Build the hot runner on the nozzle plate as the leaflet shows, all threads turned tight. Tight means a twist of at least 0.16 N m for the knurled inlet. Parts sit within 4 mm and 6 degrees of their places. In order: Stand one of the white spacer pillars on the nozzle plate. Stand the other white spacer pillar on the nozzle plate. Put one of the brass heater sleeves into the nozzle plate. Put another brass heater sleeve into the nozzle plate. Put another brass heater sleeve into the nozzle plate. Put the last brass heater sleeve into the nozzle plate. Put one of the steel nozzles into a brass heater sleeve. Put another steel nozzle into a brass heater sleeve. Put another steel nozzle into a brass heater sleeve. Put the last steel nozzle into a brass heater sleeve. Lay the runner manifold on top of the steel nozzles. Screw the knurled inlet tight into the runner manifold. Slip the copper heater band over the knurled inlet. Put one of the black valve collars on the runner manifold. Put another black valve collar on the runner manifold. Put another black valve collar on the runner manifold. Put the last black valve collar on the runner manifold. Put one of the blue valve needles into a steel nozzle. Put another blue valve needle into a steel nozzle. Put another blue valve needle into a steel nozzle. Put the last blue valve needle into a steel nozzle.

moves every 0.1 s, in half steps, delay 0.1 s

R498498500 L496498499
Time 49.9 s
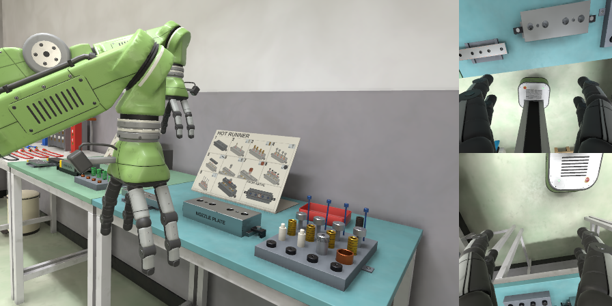C506 R470546355500600500433500574126t518426647i518574647m482574647r482426647e399511337 L460511461500600500567500426126t518574647i518426647m482426647r482574647e391469434

R498494500 L496494499
R496480499e502482500 L496480499e502482502
R496462499e502466500 L496462499e502464502
R496448499e502452500 L496448499e502452502
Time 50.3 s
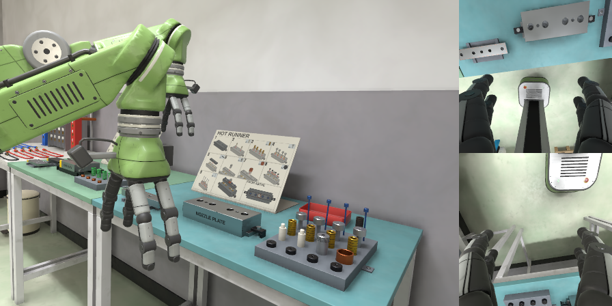C506 R470543355500600500433500574126t518426647i518574647m482574647r482426647e399509337 L460509461500600500567500425126t518574647i518426647m482426647r482574647e391468434

R496446499e502450500 L496446499e502450502
R496452499e502454500 L496452499e502454502
R498458500e502458500 L496458499e502458502
R498464502e502464500 L496466499e502464502
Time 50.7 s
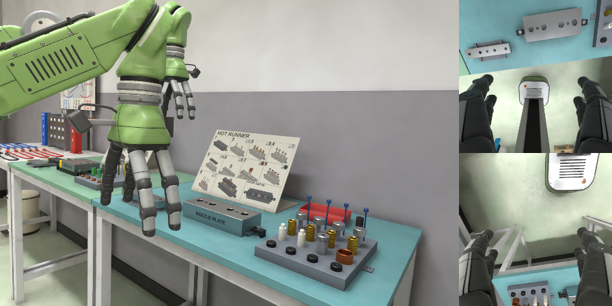C506 R469533355500600500433500574126t518426647i518574647m482574647r482426647e399499337 L460498461500600500567500425126t518574647i518426647m482426647r482574647e391457434

R498476500e500476500 L498476502e500474500
hold
L496498499
hold
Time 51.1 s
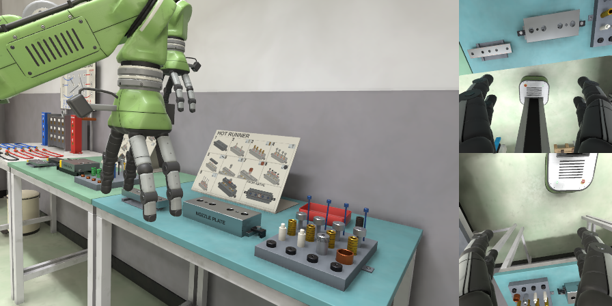C506 R470529355500600500433500574126t518426647i518574647m482574647r482426647e399494337 L460494461500600500567500426126t518574647i518426647m482426647r482574647e391452434

hold
hold
B502499501
B508494503
B516488505
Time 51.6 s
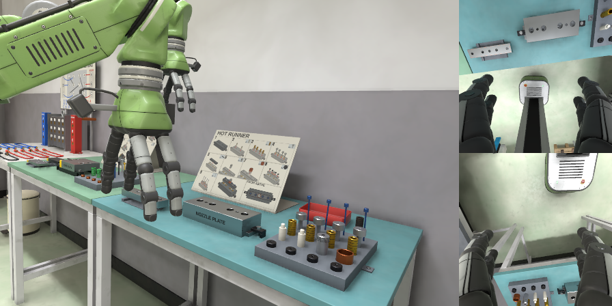C506 R470529355500600500433500574126t518426647i518574647m482574647r482426647e400494338 L460494461500600500567500426126t518574647i518426647m482426647r482574647e391452434

B525482508
B533476511
R510504501 B540471514
B545467516
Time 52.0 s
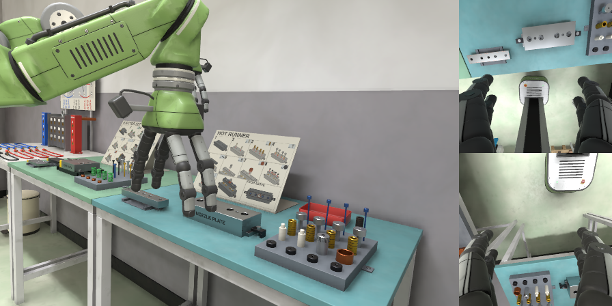C506 R483528360500600500431500572126t518426647i518574647m482574647r482426647e412494340 L471494466500600500569500427126t518574647i518426647m482426647r482574647e401452437

B549465517
B551463518
B553462518
B553462518
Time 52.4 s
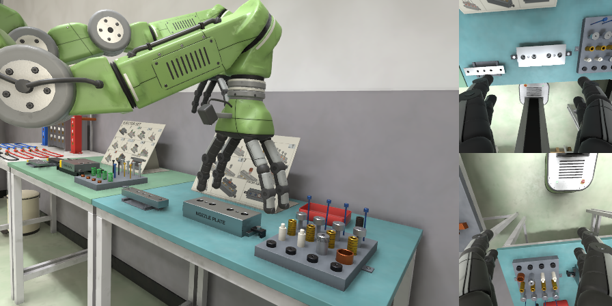C506 R510529370500600500427500569126t518426647i518574647m482574647r482426647e438494346 L493494475500600500573500431126t518574647i518426647m482426647r482574647e423452442

B551464517
B548466517
B543468515
B537472513
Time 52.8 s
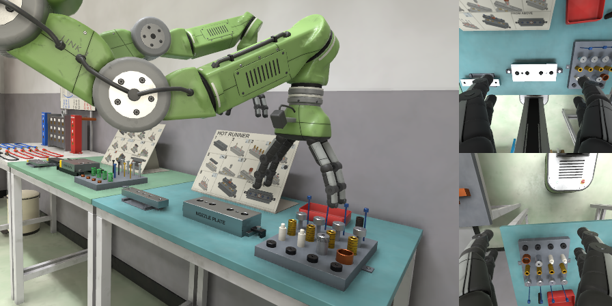C506 R536529382499600500424500565126t518426647i518574647m482574647r482426647e465494355 L513494486499600500576500435126t518574647i518426647m482426647r482574647e445452449

B530478510
B523484508
B514490505
B506495502
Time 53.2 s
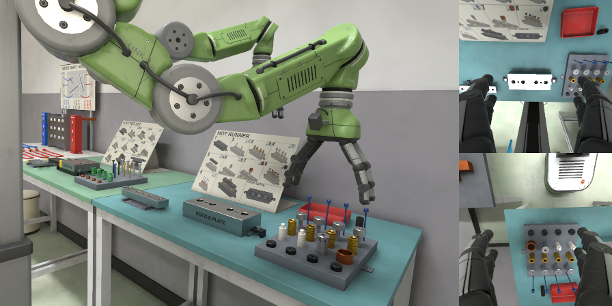C506 R550529389499600500422499563126t518426647i518574647m482574647r482426647e482493360 L524494492500600500578500437126t518574647i518426647m482426647r482574647e458452454

hold
hold
hold
hold
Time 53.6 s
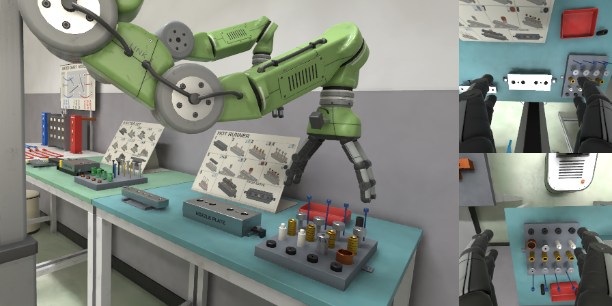C506 R550529389500600500422500563126t518426647i518574647m482574647r482426647e484493361 L524494492500600500578500437126t518574647i518426647m482426647r482574647e460452455

hold
hold
hold
hold
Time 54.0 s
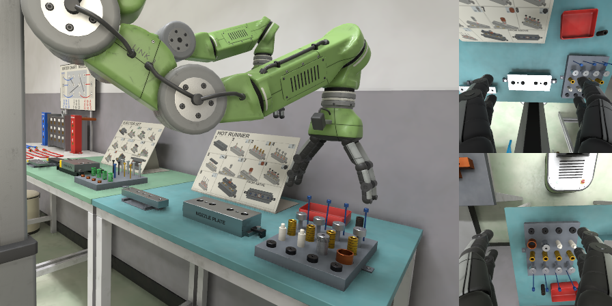C506 R551529390500600500422500563126t518426647i518574647m482574647r482426647e484494361 L525494492500600500578500437126t518574647i518426647m482426647r482574647e460452455

hold
R508500511500492500500t500505500i500495500m500495500r500505500 L478504501500492500500t500494500i500506500m500506500r500494500
R526504528500482500500t500511500i500489500m500489500r500511500 L459514506500482500500t500489500i500511500m500511500r500489500
R551508552500464500500t500511500i500489500m500489500r500511500 L429532514500468500500t500489500i500512500m500512500r500488500
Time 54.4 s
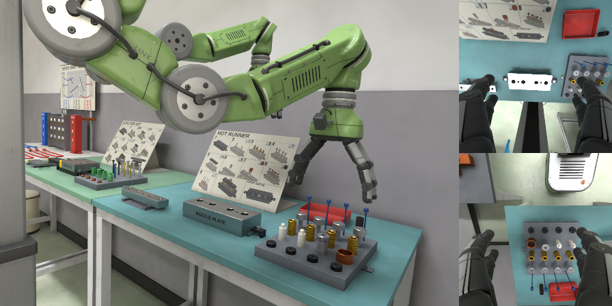C506 R552529391499600500420499559125t518430647i518570647m482570647r482430647e485494361 L522495492500600500580500440124t518570647i518430647m482430647r482570647e459453455

R569510572500448498500t500509499i500489499m500489499r500511499 L402544520500454500500t500491500i500511500m500511500r500489500
R573514585500436498500t500506500i500489500m500489500r500511500e578488551 L384554522500448500500t500494500i500511500m500511500r500489500
R566518590502428498500t500505500i500489500m500489500r500511500 L376560521500444500500t500495500i500511500m500511500r500489500e415558484
R548524586503424496500t500506500i500488500m500488500r500512500 L374562518498444502500t500495500i500511500m500511500r500489500
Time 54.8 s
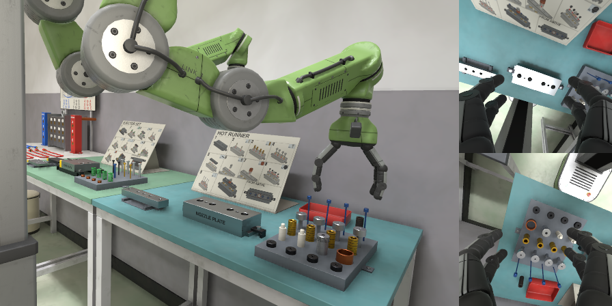C506 R567533407498600499403499524098t518442647i518555647m482555647r482445647e500492370 L502505497501600501595499470097t518558647i518445647m482445647r482555647e445465452

R532526575503424496500t500507500i500489500m500489500r500511500 L376560519498442502500t500493500i500511500m500511500r500489500
R511528564503424496500t500508500i500489500m500489500r500511500 L376560521500442502500t500492500i500511500m500511500r500489500
R492532557502422498500t500508500i500488500m500488500r500512500 L376564521500444502500t500491500i500504500m500504500r500495500
R471532548502422498500t500509500i500488500m500488500r500512500 L376564521500444502500t500491500i500505500m500505500r500495500
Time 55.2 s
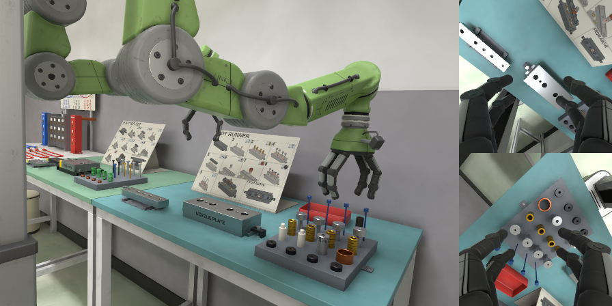C506 R573539422499600499405499468075t518451647i518542647m482542647r482458647e510491379 L476518501501600500599499512076t518549647i518458647m482458647r482542647e427477448

R454532540502424498500t500509500i500488500m500488500r500512500 L376562521500442502500t500491500
R431532531502424498500t500509500i500488500m500488500r500512500 L376564521498442502500t500501499i500505499m500505499r500495499
R412532522502424498500t500511500i500488500m500488500r500512500 L378562521500444502500t500490498i500520496m500520496r500480496
R393532511502426498500t500512500i500494500m500494500r500506500 L380558519500446502500t500499500i500501500m500501500r500499500
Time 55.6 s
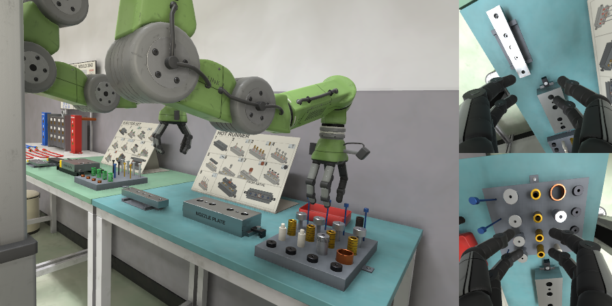C506 R561546430500600500437500422049t518462647i518527647m482527647r482473647e505494381 L450531506501600500586499551064t518542646i518463646m482463646r482537646e414489442

R385532502500430500500t500512500i500495500m500495500r500505500 L389550517500450502500t500487498i500511498m500511498r500489498
R396530495500442500500t500512500 L417536513500462502500t500501501i500491502m500491502r500509502
R416526494500458502500t500506498i500487496m500487496r500513496 L448522509502474502500r500508501
R448520495500476502500t500502500i500499500m500499500r500501500 L477510505502488502500i500491501m500491501
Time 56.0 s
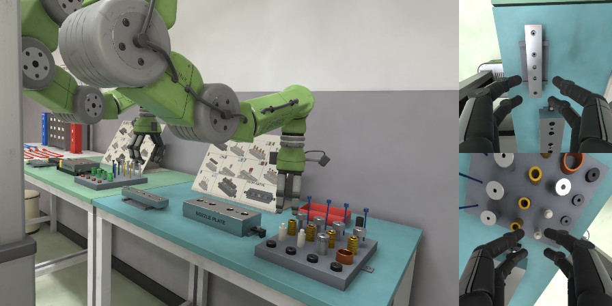C506 R539553431501600500480500402027t518478647i518520647m482520647r482480647e490498373 L430541509501600500565500576051t518535646i518468646m482468646r482532646e406497439

R478516497500488502500t500502500
R494512497 L500500498
R498506498 L501500496500500500500
L499498496
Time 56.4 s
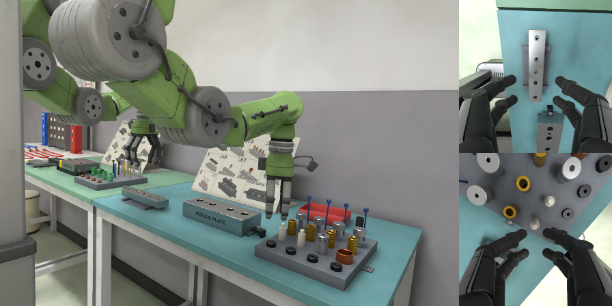C506 R534556431500600500488500401023t518480646i518519647m482519647r482481647e487499370 L428542510500600500563500578060t518538647i518462647m482462647r482538647e406498438

hold
hold
hold
hold
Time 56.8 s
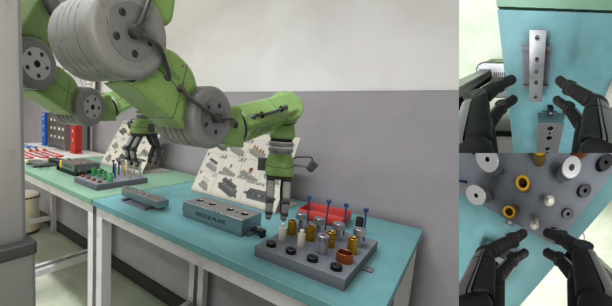C506 R534556431500600500488500401023t518480646i518520647m482520647r482480647e486500370 L428542510500600500563500578060t518538647i518462647m482462647r482538647e406498438

hold
R500500498
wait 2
R500504500
R500512500
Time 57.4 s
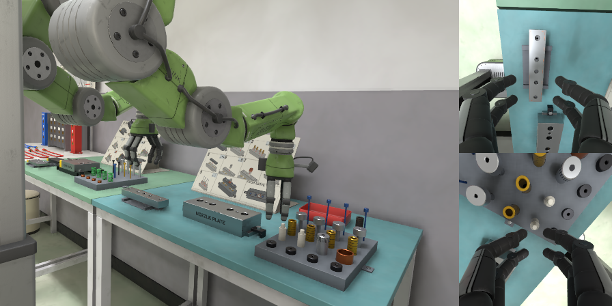C506 R534556431500600500488500401023t518480646i518520647m482520647r482480647e487500370 L428542510500600500563500578060t518538647i518462647m482462647r482538647e406498438

R500522498 L500498498
R500528498
R502532498
R500532498t500502500i500497500m500497500r500503500
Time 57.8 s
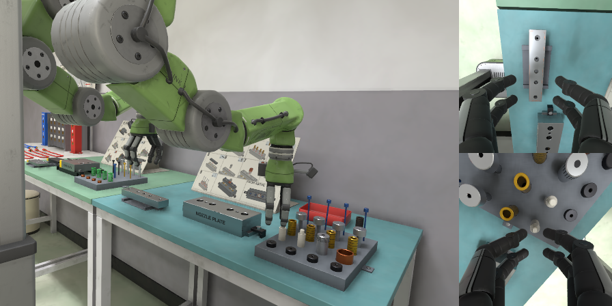C506 R534560431500600500488500401023t518480646i518520647m482520647r482480647e487501370 L428542510500600500563500578060t518538647i518462647m482462647r482538647e406498438

R498524498t500508500i500495500m500495500r500505500
R498514500t500504501i500494500m500494500r500506500
R498508498t500504500i500494500m500494500r500506500
R500502498t500499500i500499500m500495500r500506500
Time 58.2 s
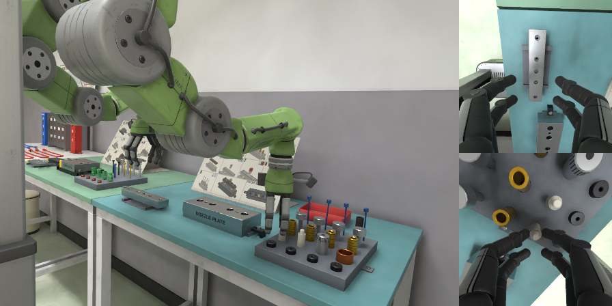C506 R534566431500600500488500401015t518485647i518516647m482516647r482484647e487503370 L428541510500600500563500578060t518538647i518462647m482462647r482538647e406498438

Rt500509497i500489496m500490496r500510496
Rt500517493i500478490m500481490r500519490
Rt500522489i500471484m500476485r500524485
Ri500471484m500480488r500519488
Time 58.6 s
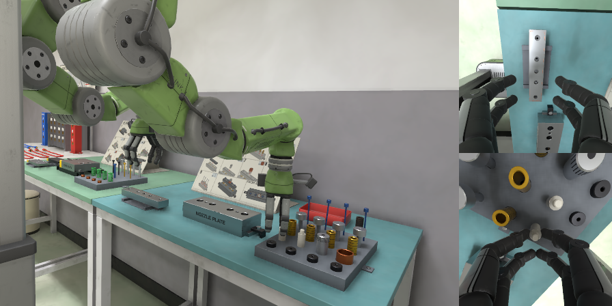C506 R534566431500600500488500401012t518486647i518515647m482506644r482494644e487503370 L428542510500600500563500578060t518538647i518462647m482462647r482538647e406498438

Rt500521490i500469484m500480489r500520489
hold
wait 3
R499498496
hold
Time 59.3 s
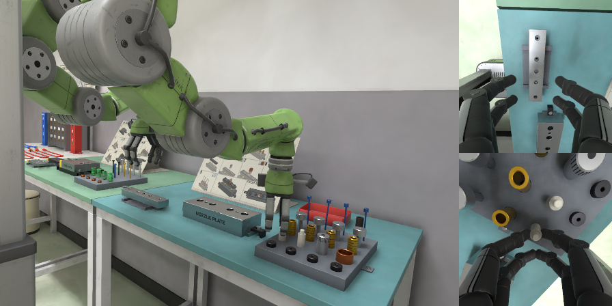C506 R534566431500600500488500401011t518487646i518514647m482505643r482495643e487503370 L428542510500600500563500578060t518538647i518462647m482462647r482538647e406498438

hold
hold
R498490498
R498478498
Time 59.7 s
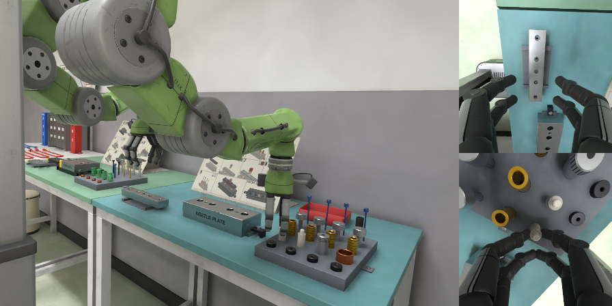C506 R534566431500600500488500401011t518487646i518514647m482505643r482495643e487503370 L428542510500600500563500578060t518538647i518462647m482462647r482538647e406498438

R498460498
R498450500
R489452508
R477462521500500500500
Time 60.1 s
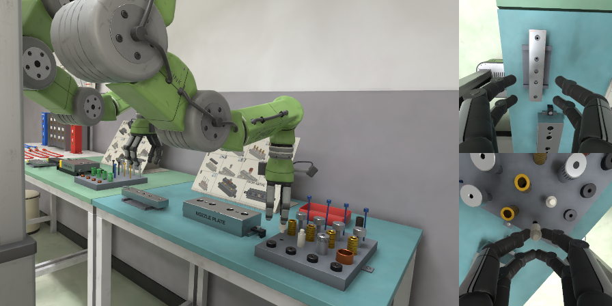C506 R534558431500600500488500401011t518487646i518514647m482505643r482495643e486501370 L428541510500600500563500578060t518538647i518462647m482462647r482538647e406498438

R458478542
R439492560
R427498570
R425500574
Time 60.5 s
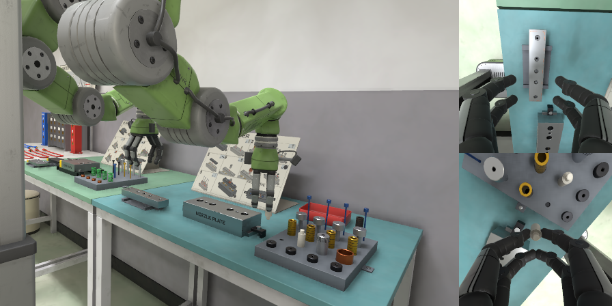C506 R524554441501600500488500401011t518487646i518514647m482505643r482495643e486499373 L428541510500600500563500578060t518538647i518462647m482462647r482538647e406498438

R425500574
R423498574
R423498574
R425498574
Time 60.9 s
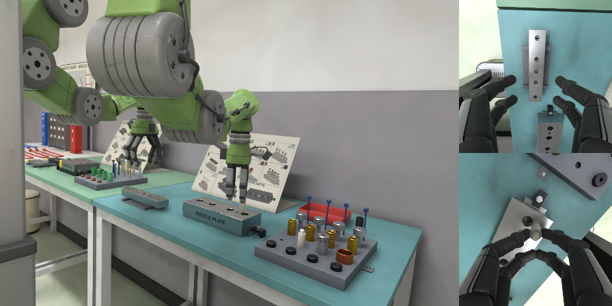C506 R507554458501600499488499401011t518487646i518514647m482505643r482495643e485500383 L428542510500600500563500578060t518538647i518462647m482462647r482538647e406498438

R425498574
R425500572
R427500570
R432500565
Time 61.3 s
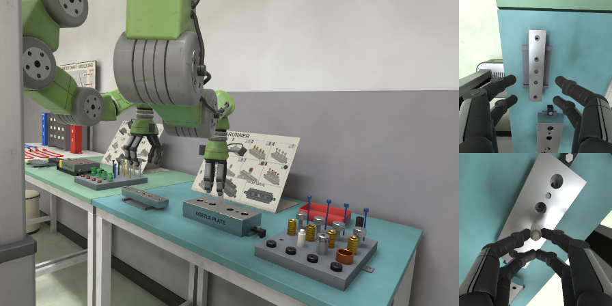C506 R491554474501600499488499401011t518487646i518514647m482505643r482495643e482498396 L428542510500600500563500578060t518538647i518462647m482462647r482538647e406498438

R451504550
R467508530
R486508512
hold
